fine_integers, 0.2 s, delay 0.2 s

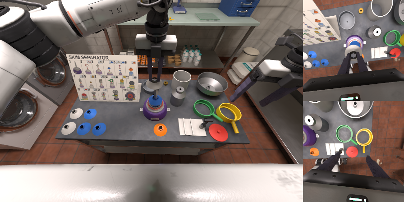R 386 -401 249, 0 0 -100, -21 -98 0, 104. L 489 -16 281, 0 0 -100, -4 -100 0, 24. Base. Camera 143 -1 587, 58 0 -81, 0 -100 0
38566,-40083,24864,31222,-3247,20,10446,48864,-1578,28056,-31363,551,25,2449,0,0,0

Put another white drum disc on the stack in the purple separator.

38566,-40021,24915,31231,-3249,20,10446,48958,-2437,27146,-31421,491,-43,1853,-5,4,0
